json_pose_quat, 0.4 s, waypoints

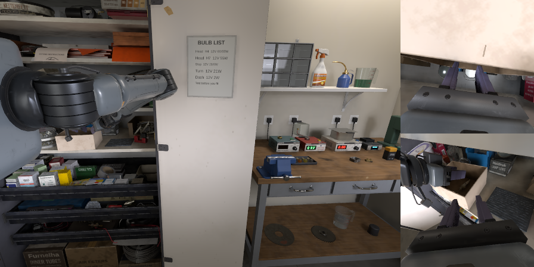R 668 -22 124, 63 62 -47, 71 -71 0, 40. L 770 116 96, 85 -1 -53, 2 100 1, 40. Base. Camera -407 -484 434, 95 -9 -30, -9 -100 1
{"right": {"position": [0.668, -0.022, 0.124], "rotation": [0.195, -0.793, -0.328, -0.476], "gripper": 0.040}, "left": {"position": [0.770, 0.116, 0.096], "rotation": [0.483, 0.010, 0.876, -0.002], "gripper": 0.040}, "base": [0.000, 0.000, 0.000]}

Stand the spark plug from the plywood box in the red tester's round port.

{"right": {"position": [0.669, -0.022, 0.124]}, "left": {"position": [0.793, 0.115, 0.049], "rotation": [0.399, 0.009, 0.917, -0.002]}}
